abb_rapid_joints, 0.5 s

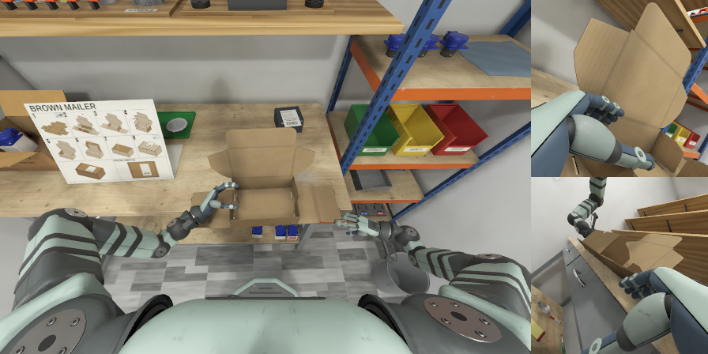R joints 39 62 68 64 -63 -63 -96, 358 -290 853, 22 69 -69, 21 65 73, 81, tips 13 -11 103, 18 88 104, 3 89 105, -10 91 102. L joints 67 50 38 103 -70 -10 -39, 418 100 984, 5 -100 -6, -97 -3 -24, 60, tips 16 -4 107, 18 -76 106, 5 -78 105, -5 -80 102. Torso joints 823. Base. Head 0 56. Camera 121 -2 1544, 56 0 -83, 0 -100 0
T_ROB_R: MoveAbsJ [38.7,62.3,68.4,64.2,-62.5,-62.7,-95.9], vmax, fine, tool0;
T_ROB_R: g_MoveTo 80.6;
T_ROB_R: Set_thumb [13.0,-11.1,103.0];
T_ROB_R: Set_index [17.8,88.4,104.5];
T_ROB_R: Set_middle [3.1,89.4,104.8];
T_ROB_R: Set_ring [-10.2,90.5,101.9];
T_ROB_L: MoveAbsJ [67.3,49.6,37.6,102.5,-69.8,-10.0,-38.7], vmax, fine, tool0;
T_ROB_L: g_MoveTo 59.5;
T_ROB_L: Set_thumb [16.2,-4.5,106.9];
T_ROB_L: Set_index [17.8,-75.5,106.4];
T_ROB_L: Set_middle [4.6,-77.7,105.0];
T_ROB_L: Set_ring [-5.1,-80.2,102.0];
Set_torso [823.0];
Set_base [0.0,0.0,0.0];
Set_head [0.0,56.0];

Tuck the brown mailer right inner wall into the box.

T_ROB_R: MoveAbsJ [55.0,67.7,54.8,80.7,-58.2,-58.8,-100.7], vmax, fine, tool0;
T_ROB_R: Set_thumb [13.1,-11.1,103.5];
T_ROB_R: Set_index [17.9,88.8,103.7];
T_ROB_R: Set_middle [3.2,89.2,105.2];
T_ROB_L: MoveAbsJ [66.8,49.5,37.6,101.7,-69.2,-9.6,-37.4], vmax, fine, tool0;
T_ROB_L: g_MoveTo 62.0;
T_ROB_L: Set_thumb [13.0,-2.1,106.4];
T_ROB_L: Set_index [17.8,-75.8,106.4];
T_ROB_L: Set_middle [3.3,-78.4,105.0];
T_ROB_L: Set_ring [-10.6,-81.1,102.1];
Set_base [-0.1,0.0,0.0];
